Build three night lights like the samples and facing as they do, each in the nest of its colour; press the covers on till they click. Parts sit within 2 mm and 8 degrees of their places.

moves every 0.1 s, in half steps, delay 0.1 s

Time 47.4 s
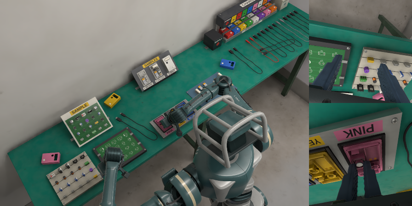C554 R505859480469587540420499440011e581814505 L439836398476596510421486440060e451805321

hold
hold
hold
R500500500500500500505
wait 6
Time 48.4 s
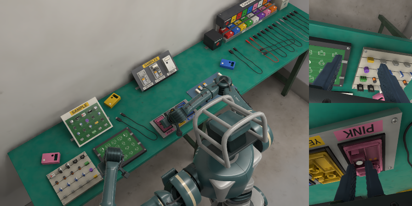C554 R505858480469587540420499440016e581814505 L439836398476596510421486440060e451805321

hold
R500488500
R503472503500498500500e506480504
R516460517500492500500e529470511
R532456534500484500506
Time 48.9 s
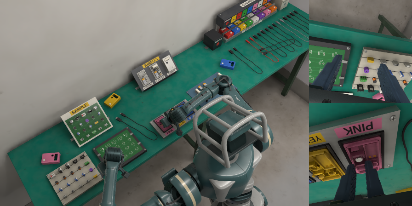C554 R506855480469587539421499439016e584810506 L439836398476596510421486440060e451806322

R553462558500472500500
R569472575500460500500
R580482583500448500500
R582490584499438498500
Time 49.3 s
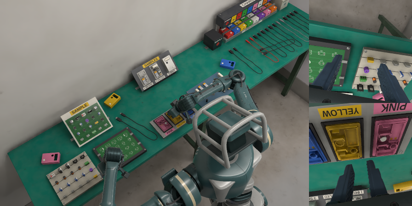C554 R520847495459586529441499420022e611808510 L439836398476596510421486440060e451806322

R585494585499438498500e657498476
R586496587500442500500
R587498586502446499500
R587500585502448499500
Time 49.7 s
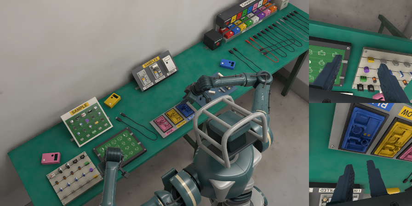C554 R537846513451586510478499402022e639809503 L439836398476596510421486440060e451805321

R586500587500448500500
R587502586500448500500
R588506584502444499500
R588508584503438501500
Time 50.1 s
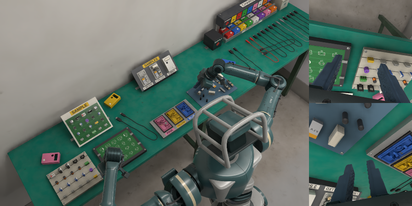C554 R556846532450586492515500401022e648810499 L439836398476596510421486440060e451806321

R586512583500436500500e477500512
R582514578500442500500
R571522569502458499500
R562530558502472499500
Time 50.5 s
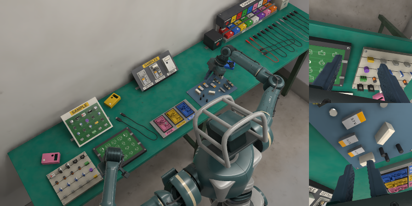C554 R573849548456586474552500414022e641811502 L439836398476596510421486440060e451805321

R542532541502482499500
R520528522502488499500
R508518508
R501508502502498499500
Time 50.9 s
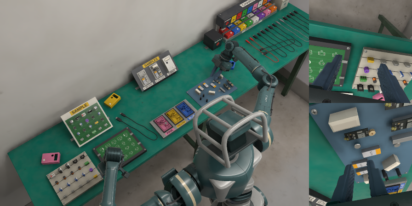C554 R579855553459586470560501420022e637812504 L439836398476596510421486440060e451805321

hold
R500500500
hold
R500504500
R500510500
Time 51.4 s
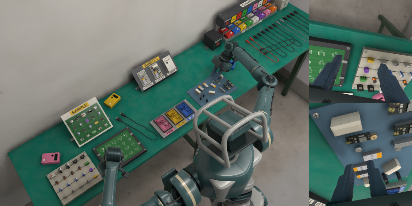C554 R579855553459586471560501420022e637813504 L439836398476596510421486440060e451805321

R502518499
R501522497
R501524497
R500522500
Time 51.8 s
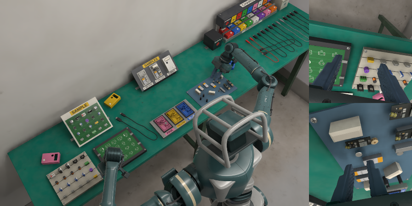C554 R579859553459586471560501420022e638814503 L439836398476596510421486440060e451805321

R500518500
R498516501499500498500
R500510500
hold
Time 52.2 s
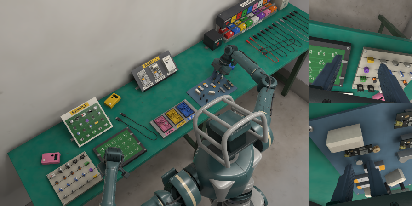C554 R579863553460587470560501420022e637815504 L439836398476596510421486440060e451805321

hold
hold
R500500500500500500487
hold
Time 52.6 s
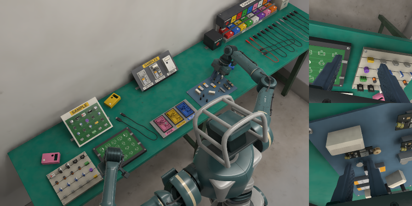C554 R579863553460587470560501420013e637815504 L439836398476596510421486440060e451805321

hold
hold
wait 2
R500488500
R500474500
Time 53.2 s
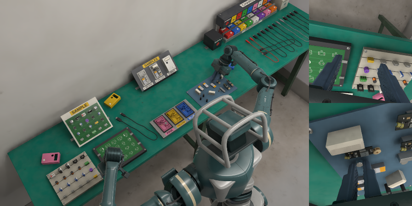C554 R579861553460587470560501420011e637815504 L439836398476596510421486440060e451805321

R498454501500502500500
R494446496500506500500e508476499
R477448477500512500500
R459460457500520500500
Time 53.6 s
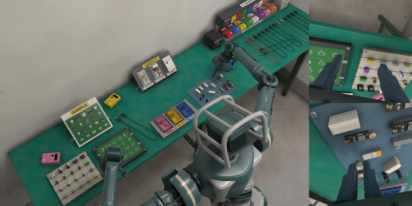C554 R576851550458587473555501416011e639811503 L439836398476596510421486440060e451805321

R443472444500534500500
R435482435500550500500
R427490427500562500500
R423494422500566500500
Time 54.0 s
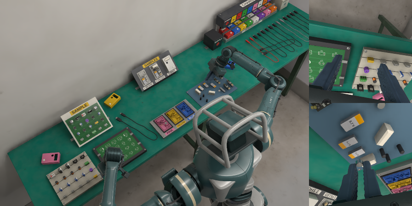C554 R564848538452587488527501404011e648810498 L439836398476596510421486440060e451805321

R419496419498566501500
R419498417498562501500
R420498415498558501500e471492519
R420500417498558501500
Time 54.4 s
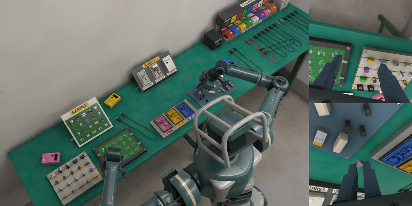C554 R547847521451587509483501402011e647809499 L439836398476596510421486440060e451805321

R424502420500562500500
R427506421500564500500
R431508425499566503500
R436510432499566503500
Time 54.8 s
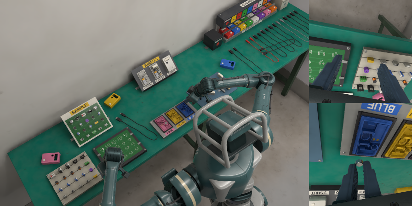C554 R532848505459587529442500418011e627809507 L439836398475596510421486440060e451805322

R442516436501552502500
R449522443501532502500e391506506
R467526460498518501500e428508499
R482524477498512501500e457510497
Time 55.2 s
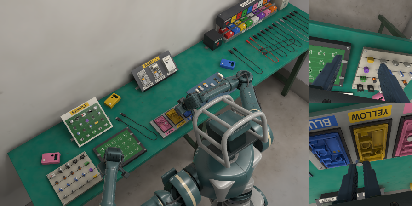C554 R522852493467586539422499437011e604810510 L439836399475596510421486440060e451805321

R494518492500508500500e480508498
hold
hold
hold
